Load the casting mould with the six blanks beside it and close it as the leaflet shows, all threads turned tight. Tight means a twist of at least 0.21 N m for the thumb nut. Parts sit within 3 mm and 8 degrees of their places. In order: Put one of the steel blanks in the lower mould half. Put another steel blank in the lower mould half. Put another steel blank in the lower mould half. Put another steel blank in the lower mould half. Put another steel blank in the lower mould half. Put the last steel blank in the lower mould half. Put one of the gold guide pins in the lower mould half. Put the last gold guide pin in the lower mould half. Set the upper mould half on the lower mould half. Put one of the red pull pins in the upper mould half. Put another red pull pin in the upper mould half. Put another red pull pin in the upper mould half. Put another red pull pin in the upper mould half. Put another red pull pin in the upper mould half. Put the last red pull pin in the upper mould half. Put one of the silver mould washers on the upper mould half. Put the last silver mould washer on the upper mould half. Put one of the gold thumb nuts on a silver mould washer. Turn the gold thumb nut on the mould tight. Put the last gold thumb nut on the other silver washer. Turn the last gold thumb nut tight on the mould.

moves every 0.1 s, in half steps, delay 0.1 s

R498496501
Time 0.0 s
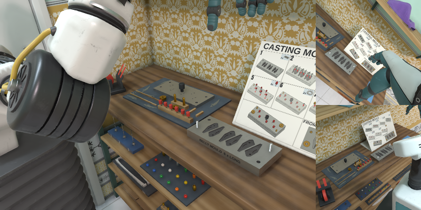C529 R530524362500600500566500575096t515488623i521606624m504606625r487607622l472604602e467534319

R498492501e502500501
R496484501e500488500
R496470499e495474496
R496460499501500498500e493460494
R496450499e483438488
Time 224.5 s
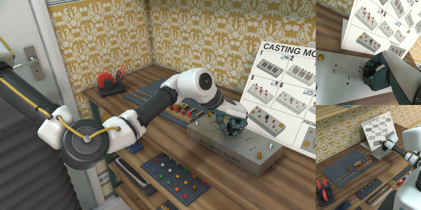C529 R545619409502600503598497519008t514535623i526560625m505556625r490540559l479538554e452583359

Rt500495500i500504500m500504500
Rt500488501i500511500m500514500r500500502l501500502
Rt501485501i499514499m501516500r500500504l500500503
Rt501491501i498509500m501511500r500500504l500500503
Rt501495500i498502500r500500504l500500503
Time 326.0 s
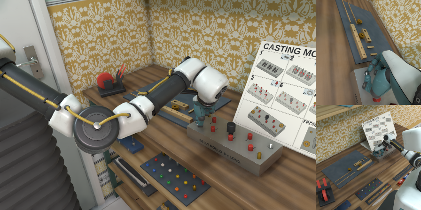C529 R523623428493600501504499600003t517533606i518559608m507544568r490541561l478540555e458579366

hold
hold
hold
Rt500501499i500499499
Rt500499500i500501500
Rt500497501i500503500
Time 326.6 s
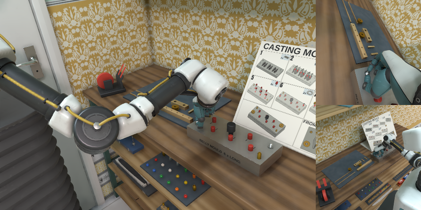C529 R523624428493600501504499600003t517533607i518558608m507544568r490541561l478540555e458579366

Rt500495501i500505500
Rt500497500i499505500m500500502r500500501l500500501
Rt500499499m500500503r500500502l500500502
Rm500500504
Rm500500503r500499503l500500502
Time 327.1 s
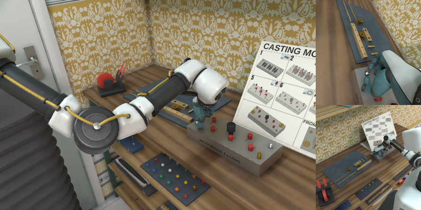C529 R523624428493600501504499600010t517529607i518564608m507544570r490541562l478540556e458579366

Rt500501500m500500503r500499503
hold
Rl501499502
Rr500500501
Rl500499501
R498478501
R498456499
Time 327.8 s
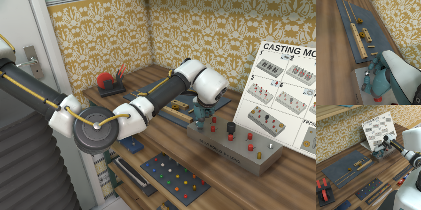C529 R523624428493600501504499600010t517530607i518565608m507544574r490540566l479539560e458579366

R498446499
R496452501l501500500
R496468501
hold
R498494499
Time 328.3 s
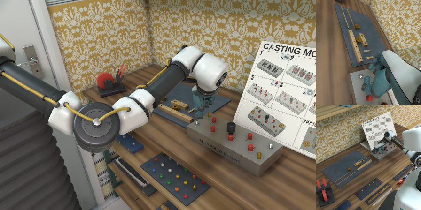C529 R523613428493600501504499600009t517530607i518565608m507544574r491540566l479539560e460575363

hold
hold
Rt500498503i499502504
Rt501489512i498513513
Rt501478517i497529516
Rt499466513i499532510
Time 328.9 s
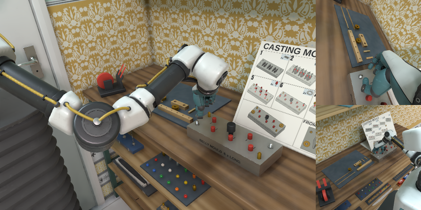C529 R523613428493600501504499600021t518523615i516574619m507544574r491540566l479539560e460575363

Rt498471505i500524502
Rt497482498i501512498
Rt498492498
hold
hold
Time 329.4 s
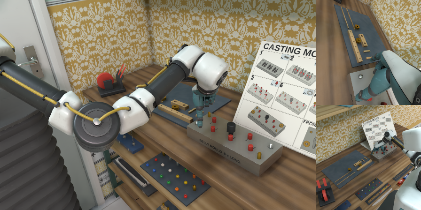C529 R523613428493600501504499600071t515488623i515605624m507544574r491540566l479539560e460575363

hold
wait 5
R491490516500492500500t500507501i500488502
R481484534502484499500t500512501i500481502
R472486558503474497500t500515501i500484501
R463492579503464497500t500513500i500488500
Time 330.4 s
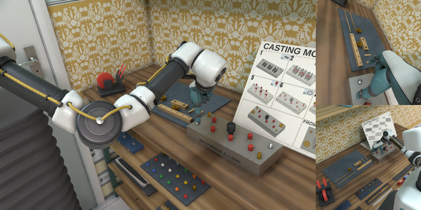C529 R522612432493600502499498600059t515495624i515594625m507544574r491540566l479539560e460576367

R460496590503460497500t500513500i500488500
R459496592501458496500t500513500i500488500
R457496592501458496500t500512500i500495500
R457496592504456495500t500509500i500496500
R462506583502460494500t500501500i500495500r500500499l500500499
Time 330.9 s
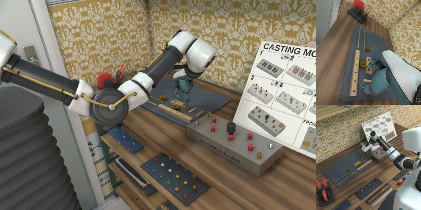C529 R511612458496600502458496591028t515517624i515576625m507544574r491540566l479539560e459579394

R466516569501468496500t500501500i500498500r499500500l499500500
R476526543501480498500t500502500i500497500l499500500
R491528516t500506499i500495499m500500498r500501498l500500498
R498518499t500502500i500498500m499500500r500501500l501500500
Ri500503500r500500501
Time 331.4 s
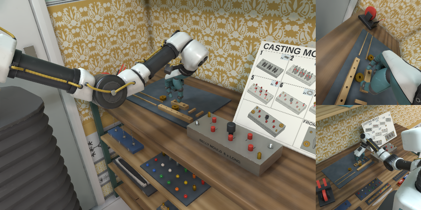C529 R505618471498600503441496580020t515522624i515569625m507544573r490540565l478539558e456576412

hold
Rm500500501
hold
hold
R496516499
R496536499
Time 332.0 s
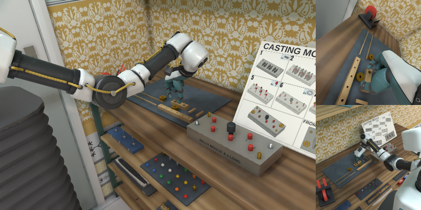C529 R505618470498600503441496581023t515521624i515573625m506544574r490540566l479539559e455577412

R496542501
R496532499
R496518499
hold
R498496499
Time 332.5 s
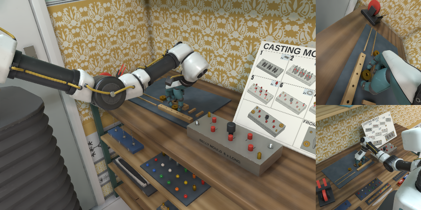C529 R505628470497600503441496581023t515521624i515573625m506544574r490540566l479539559e454577413

hold
Rt500505500i499496500
hold
Rt500505500i500496500
Rt500504500i500495500
Rt500504500i500495500
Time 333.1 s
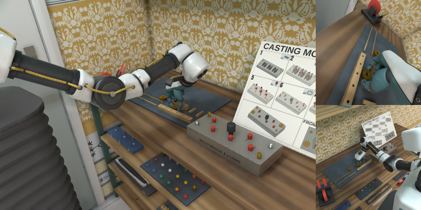C529 R505628470498600503441496581017t515525624i515570625m506544574r490540566l479539559e455577413

Rt500499500i500495500
Rt501503499i501497499m500500499r500500499
Rt501507498i501495498m500500497r500500497l500500498
Rt501508498
Rt500508499i500494499m500500497r500500497l501500497
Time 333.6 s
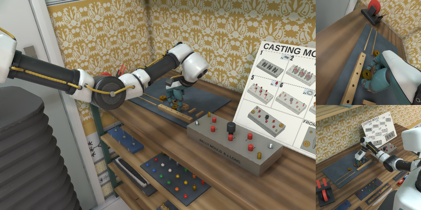C529 R505628470498600503441496581014t515526624i515567625m506544574r490540566l479539559e455577413

Rm500500497r500500497
Rm500500497r500500497l501501498
Rm500500497r500500497l500500498
R496492499
R496474499t501506498m500500497r500501498l500501498
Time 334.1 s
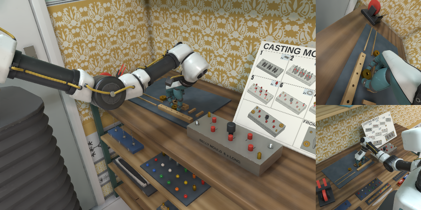C529 R505628470498600503441496581013t514528625i515567625m506544568r490540561l479540555e454577413

R498452499
R502428494500502500500
R509412484500508500500
R529422461500524500500
R547442437500540500500
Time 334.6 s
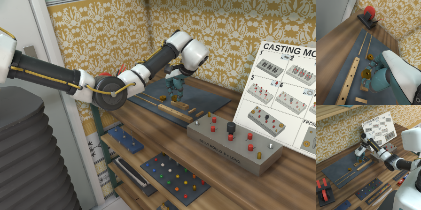C529 R506614469498600503443496582013t515528624i515567625m506544565r490541559l479541553e456577410

R557462423500548500500
R560474420500550500500
R563484419500550500500
R562490421498550499500
R562492421498552499500
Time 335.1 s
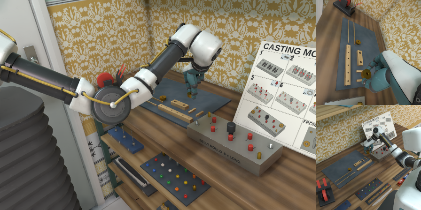C529 R522605449499600503482497598013t515528624i515567625m506544565r490541559l479541553e462576388

R562494421500552500500
R563496419501550498500
R563496417501552498500
R562496421501550498500
R563496419499550498500
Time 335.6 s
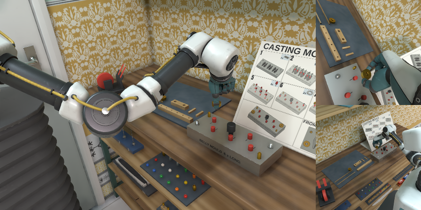C529 R540604427500600503530497595013t515528624i515567625m506544565r490541559l479541553e464572370

R562496421498550499500
R562496421501552498500
R562494421501552498500
R560496420501550498500
R556504425501548498500
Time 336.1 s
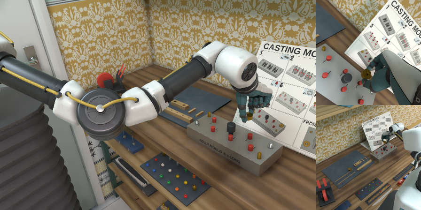C529 R558604405502600502571497570013t515528624i515567625m506544565r490541559l479541553e465567363

R547516437501540498500
R526526462498524499500
R509528486498510499500
R498518499
hold
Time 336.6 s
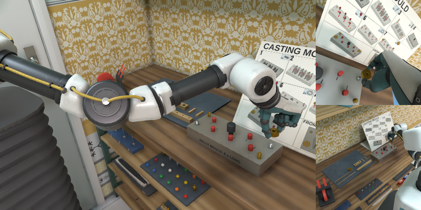C529 R569609392503600502588497546013t515528624i515567625m506544565r490541559l479541553e467565368

hold
hold
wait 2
R493494502
hold
hold
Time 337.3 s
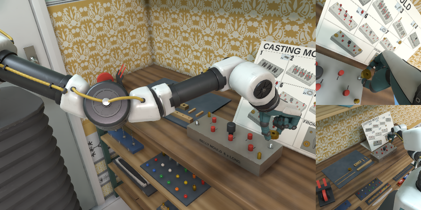C529 R569611392503600502589497546013t515528624i515567625m506544565r490541559l479541553e467566369

hold
R494504498
R493512496502500499500
R492514498
R494510498
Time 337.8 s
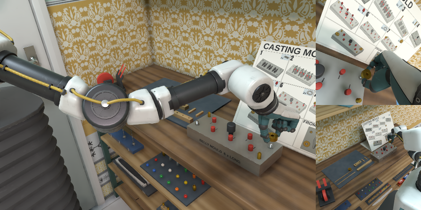C529 R569613391503600503589496546013t515528624i515567625m506544565r490541559l479541553e466567368

R494504500501500498500
R494498498
hold
hold
hold
R496498501
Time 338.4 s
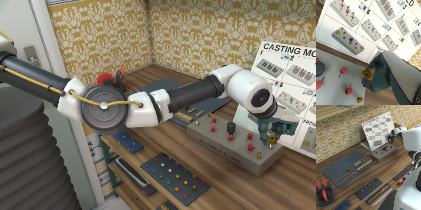C529 R568615391504600503589495546013t515528624i515567625m506544565r490541559l479541553e466567367

R496502501
R496502501
R496502501
R494504500
R494504498
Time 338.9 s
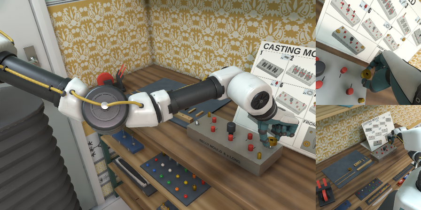C529 R569617391504600503588495546013t515528624i515567625m506544565r490541559l479541553e466568368

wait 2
Rm500500501r500500501
Rt500498500i500501500m500500502r500500502l500500501
Rt499495500i500505500m500500503l500500502
Rt495496500i504504500m500500503r500500503l500499503
Rt489500500i510500500
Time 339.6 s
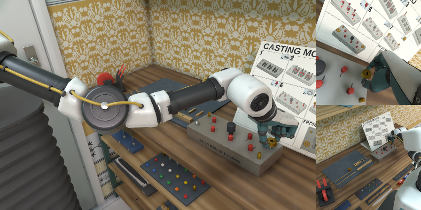C529 R568617391504600503588495546014t515527624i515569626m506544567r490541560l479541554e466568368

R496494501t485505500i515495500m500500502r500499502
Rt486508500i513492500m500500502l501500501
Rt494508500i507492500r500500501
Rt501509500i499492499m500500501r500500501l500500501
Rt507509499i495491498m500500501r500500501l500500501
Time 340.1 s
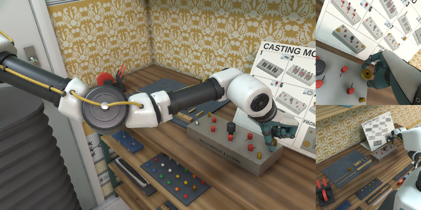C529 R568618391504600503589495546008t497531624i532564626m506544570r490540563l479540557e466568368

Rt508506500r500500501
Rt507504500i496495499r500500501
Rt507503500i495495499m500500501
Rt508503499i494496498l500500501
Rt509503499i493496498
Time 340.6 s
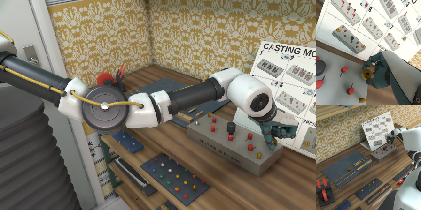C529 R568618391504600503588495546004t501534624i529562626m506544572r490540565l479540558e466568368

Rt510503499i493496498
Rt511504498i493495498
Rt511505498i494494498r500500501
Rt510506498i495493498
Rt505499500i496500500
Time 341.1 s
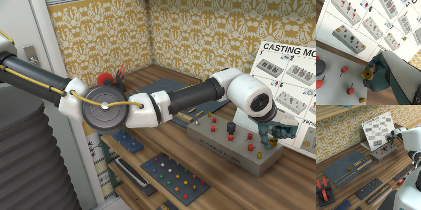C529 R568618391504600503588495546012t511529624i518567626m506544572r490540565l479540559e466568368

Rt503497500i498503500
Rt501495500i499505500
Rt498496500i502504500
Rt492499500i508501500
Rt486504500i514496500
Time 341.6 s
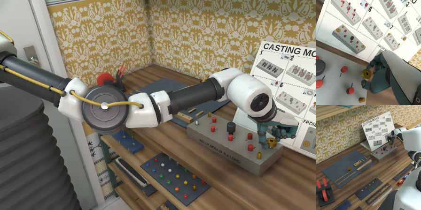C529 R568617391504600503588495546019t514524624i515572626m506544572r490540566l479540559e466568368

Rt484508500i514492500
Rt490509500i509492499
Rt498509500i501492499
Rt505509499i496492498
Rt507509499i495492498
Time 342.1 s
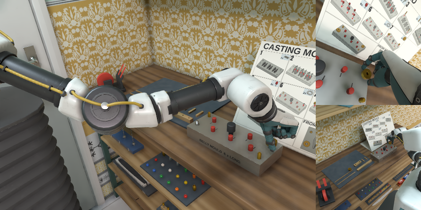C529 R568618391504600503589495546006t497533624i532563625m506544572r490540566l479540559e466568368

Rt507504500i496494499
Rt507503500i496495499
Rt508502500i495496499
Rt509502499i494496498
Rt510503499i493497498
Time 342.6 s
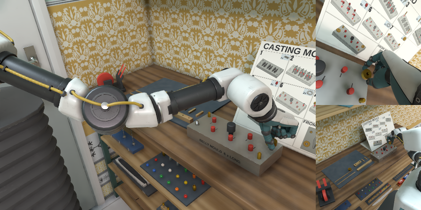C529 R568617391504600503588495546005t502533624i527563626m506544572r490540566l479540559e466568368

Rt511504499i493496498
Rt511505498i493495498
Rt510506498i494494498
Rt508507498
Rt504498500i498501500
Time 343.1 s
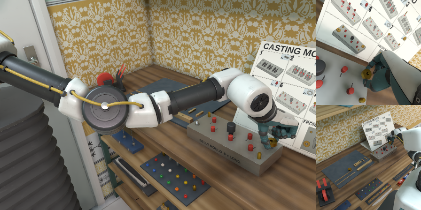C529 R568618391504600503588495546012t512528624i516567625m506544572r490540566l479540559e466568368

Rt502496500i499504500
Rt500495500i500504500
Rt495497500i505503500
Rt488502500i511499500
Rt484506500i515494500
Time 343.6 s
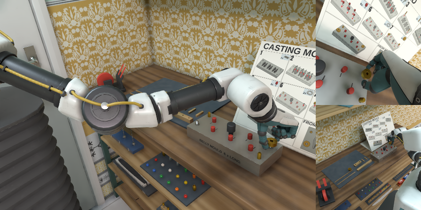C529 R568618391504600503588495546019t513524624i517571626m506544572r490540566l479540559e466568368

Rt486508500i512492500
Rt495509499i505492499
Rt503509499i498492499
Rt508509499i495491498
Rt507505500i495494499
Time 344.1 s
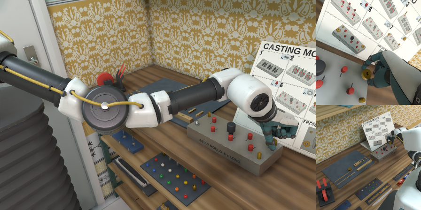C529 R568618391504600503589495546003t498535624i531562625m506544572r490540566l479540559e466568368

Rt507503500
Rt507503500i495496499
Rt508502499i494496498
Rt510502499i494497498
Rt511503499i493496498
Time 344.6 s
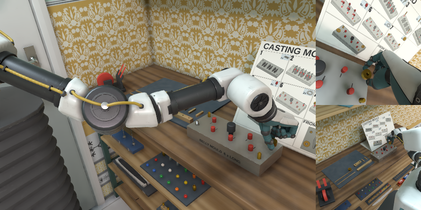C529 R568617391504600503588495546005t502533624i527563626m506544572r490540566l479540559e466568368

Rt511504499i493495498
Rt510505498i493494498
Rt509507498
Rt505499500i497501500
Rt503497500i499503500
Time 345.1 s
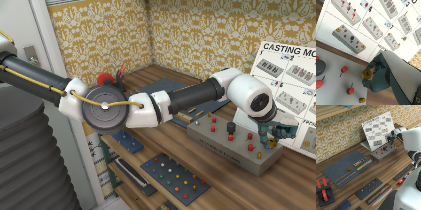C529 R569618391504600503588495546012t513528624i516567625m506544572r490540566l479540559e466568368

Rt501495500i499505500
Rt497497500i503503500
R496496501t490500500i509500500
Rt485505500i514495500
Rt485508500i514492500
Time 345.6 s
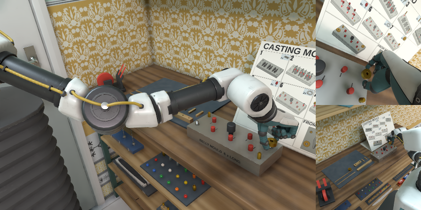C529 R568618391504600503589495546018t508525624i522571626m506544572r490540566l479540559e466568368

Rt492508500i508492500
Rt500508499i500492499
Rt506509499i495492498
Rt507508499i495492498
Rt507504500i496495499
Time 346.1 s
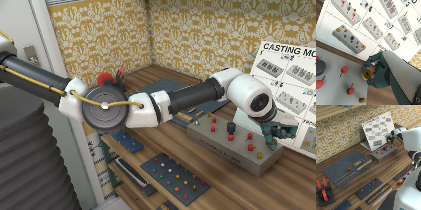C529 R568618391504600503589495546002t499535624i530561625m506544572r490540566l479540559e466568368

Rt507503500i496496499
Rt508503500i495496499
Rt509502499i494497498
Rt511503499i493497498
Rt512504499i493496498
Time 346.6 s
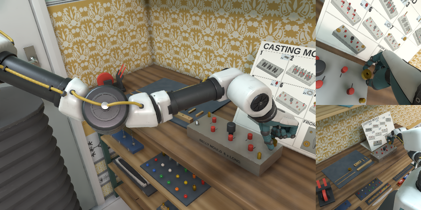C529 R568618391504600503588495546006t502533624i526563626m506544572r490540566l479540559e466568368

Rt511505498i493495498
Rt510506498i494494498
hold
Rt503498500i498502500
Rt501495500i499505500
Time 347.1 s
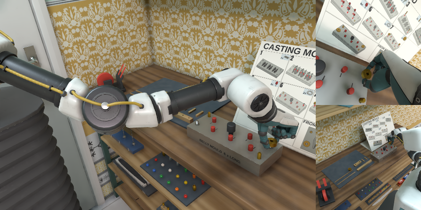C529 R569618391504600503588495546012t513528624i516567625m506544572r490540566l479540559e466568368

Rt499496500i501505500
Rt493498500i506502500
Rt487503500i512497500
Rt485507500i515493500
Rt489509500i511492500
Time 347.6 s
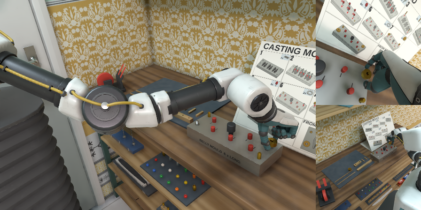C529 R568618391504600503589495546016t504525624i525570626m506544572r490540566l479540559e466568368

Rt497508500i504492500
Rt504509500i497492499
Rt507509499i494491498
Rt507505500i495494499
Ri496495498
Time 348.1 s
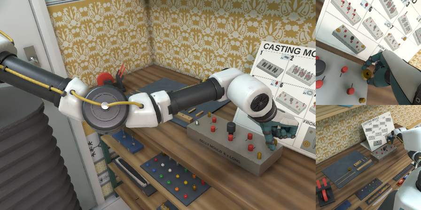C529 R568618391504600503589495546002t500535624i530561626m506544572r490540566l479540559e466568368

Rt508503499i496496498
Rt509503499i495497498
Rt510502499i493497498
Rt511503499i493496498
Rt511504498i493495498
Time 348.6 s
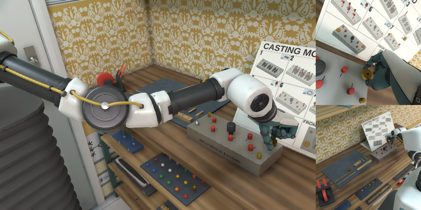C529 R569618391504600503588495546007t503532624i525564626m506544572r490540566l479540559e466568368

Rt511506498i494494498
Ri495493498
Rt504499500i497501500
Rt502496500i499504500
Rt501496500i500505500
